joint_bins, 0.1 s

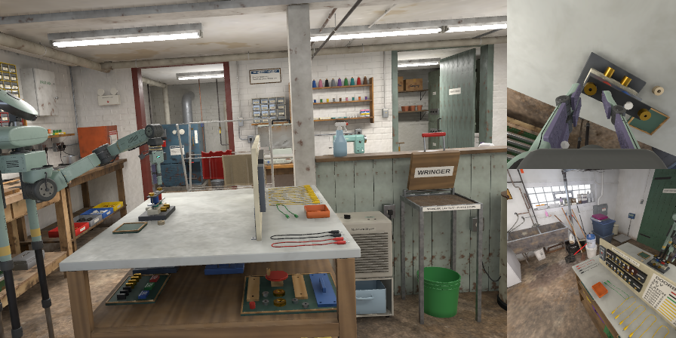R joints -53 109 76 81 72 106 124, 761 86 1025, -1 0 -100, 38 -92 0, 36. Torso joints 615. Base. Camera 1144 -1887 1316, 5 99 -13, 100 -6 -6

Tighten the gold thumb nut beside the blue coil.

129 132 131 127 124 126 89 77 128 128 128 128
